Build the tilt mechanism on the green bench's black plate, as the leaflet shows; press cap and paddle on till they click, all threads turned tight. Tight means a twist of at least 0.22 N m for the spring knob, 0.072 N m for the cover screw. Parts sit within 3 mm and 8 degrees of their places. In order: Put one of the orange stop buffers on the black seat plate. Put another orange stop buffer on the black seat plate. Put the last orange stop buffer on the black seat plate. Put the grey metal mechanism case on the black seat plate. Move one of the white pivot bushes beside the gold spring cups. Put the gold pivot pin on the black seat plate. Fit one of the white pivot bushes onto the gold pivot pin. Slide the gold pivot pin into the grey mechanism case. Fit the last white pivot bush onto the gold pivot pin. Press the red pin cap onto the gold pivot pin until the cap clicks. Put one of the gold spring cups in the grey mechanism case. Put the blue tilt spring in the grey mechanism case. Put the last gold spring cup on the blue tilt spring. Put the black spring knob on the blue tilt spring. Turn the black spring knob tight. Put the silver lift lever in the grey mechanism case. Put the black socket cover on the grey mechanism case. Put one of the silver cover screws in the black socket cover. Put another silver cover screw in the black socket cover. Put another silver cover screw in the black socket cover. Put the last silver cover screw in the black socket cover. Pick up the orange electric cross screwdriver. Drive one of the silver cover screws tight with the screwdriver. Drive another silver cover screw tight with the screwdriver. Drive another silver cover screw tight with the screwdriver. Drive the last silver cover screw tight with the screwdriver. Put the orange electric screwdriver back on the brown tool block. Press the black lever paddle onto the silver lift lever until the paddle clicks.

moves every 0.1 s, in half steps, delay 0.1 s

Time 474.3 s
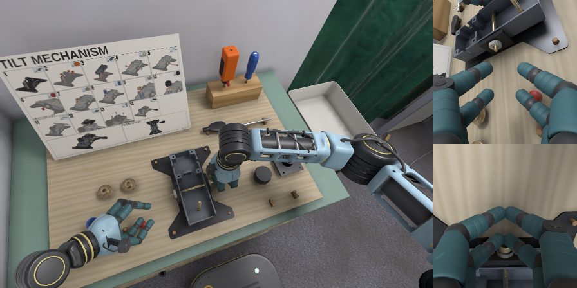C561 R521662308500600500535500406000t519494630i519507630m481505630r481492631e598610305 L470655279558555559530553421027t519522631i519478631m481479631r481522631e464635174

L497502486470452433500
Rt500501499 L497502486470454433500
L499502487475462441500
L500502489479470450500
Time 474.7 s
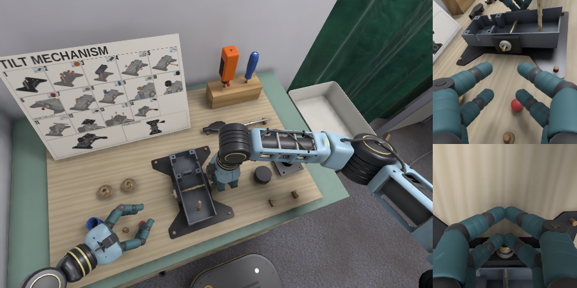C561 R521662308500600500535500406000t519493630i519507630m481505631r481492631e598610305 L469655277559543568568519429027t519522631i519478631m481479631r481522631e471638170

L501500493487480467500
hold
L501498499
hold
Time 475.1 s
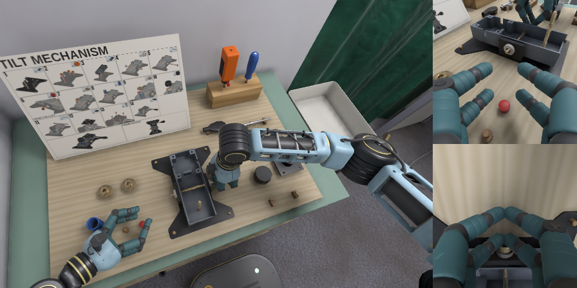C561 R521662308500600500535500406000t519493630i519507630m481505631r481492631e598610305 L469655276559537572577500437027t519522631i519478631m481479631r481522631e473638169

hold
hold
Rt500502499
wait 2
Rt500502500
L501506499
L501522499500502500500
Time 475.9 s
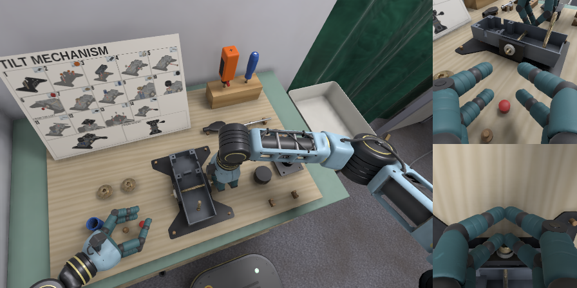C561 R521662308500600500535500406000t519493630i519507630m481505631r481492631e598610305 L469655276559537572577500436027t519522631i519478631m481479631r481522631e473638169

L501538499
L503542500
L503536500
L503522500
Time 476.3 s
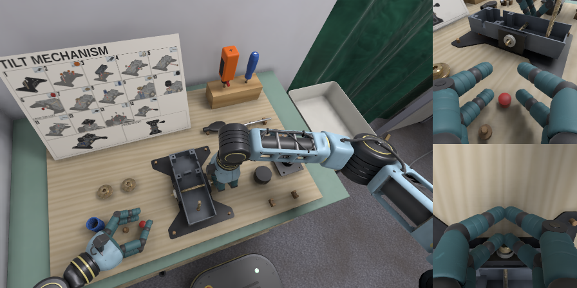C561 R521662308500600500535500406000t519494631i519507630m481505631r481492631e598610305 L469662276560537571577500436027t519522631i519478631m481479631r481522631e474640170

hold
hold
hold
Lt500495500i500505500m500505500r500496500
hold
